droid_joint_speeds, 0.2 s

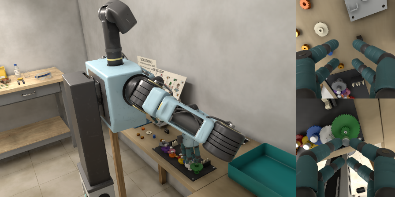R joints 50 64 -84 141 -125 85 3, 273 -181 81, 0 0 -100, -25 -97 0, 10, tips 19 -12 131, 19 14 131, -19 9 129, -19 -9 129. L joints 91 65 -118 130 -108 69 53, 343 224 92, 0 0 -100, 97 -25 0, 21, tips 19 18 131, 19 -19 131, -19 -19 131, -19 19 131. Torso joints 799. Base. Camera -249 -930 727, 39 85 -36, 89 -45 -8

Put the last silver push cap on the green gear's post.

[0.01, 0.00, 0.01, -0.04, 0.01, -0.02, -0.03, 1.00, 0.000, 0.000, 0.000, 0.000, 0.000, 0.000, 0.000, 0.000, 0.000, 0.000, 0.000, 0.000, 0.00, 0.00, 0.00, 0.00, 0.00, 0.00, 0.00, 0.81, 0.000, 0.000, 0.000, 0.000, 0.000, 0.000, 0.000, 0.000, 0.000, 0.000, 0.000, 0.000, 0.000, 0.000, 0.000, 0.00]
